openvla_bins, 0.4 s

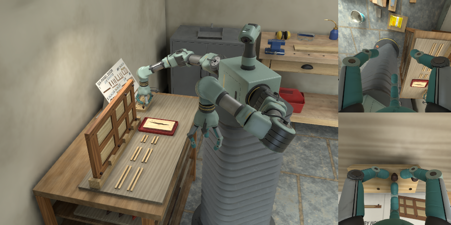R -162 -56 2243, 3 84 53, -71 39 -59, 28, tips 0 -22 132, 19 11 132, -19 11 132. L 140 114 1268, 2 85 53, -94 20 -27, 80, tips 0 48 146, 41 -24 147, -41 -24 147. Base. Camera 2012, -3 -85 -53

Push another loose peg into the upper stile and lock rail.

128 128 128 128 128 128 26 128 135 128 123 125 128 133 126 128 128 128 128 128 128 128 143 128 128 128 128 128 128 128 128 128 128 128 128
